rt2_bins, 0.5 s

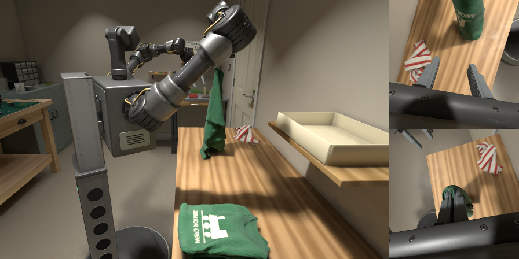R 519 -79 501, 34 55 -77, 85 -52 0, 3. L 578 190 373, 11 -56 -82, -85 38 -37, 50. Base. Camera -172 -943 566, 51 79 -34, 85 -53 2

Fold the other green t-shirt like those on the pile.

0 129 129 128 128 128 128 255 129 129 128 128 128 128 139 128 128 128
